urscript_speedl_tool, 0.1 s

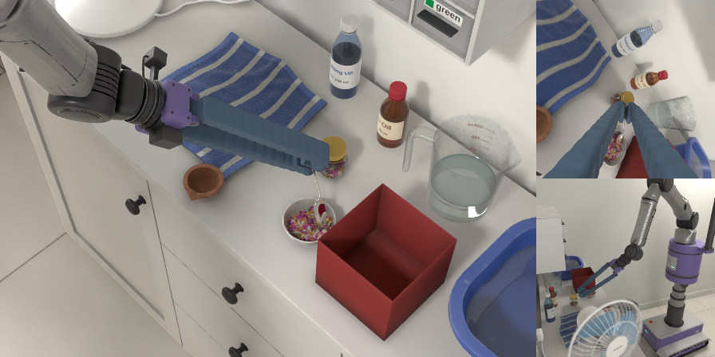R 48 1109 842, 71 67 22, 70 -68 -23, 0. Camera 1191, -1 81 59, 100 1 0

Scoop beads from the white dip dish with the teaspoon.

speedl(in_tool([0.004, 0.009, 0.006, -0.12, 0.02, 0.07]), a=5)
rq_move(255)
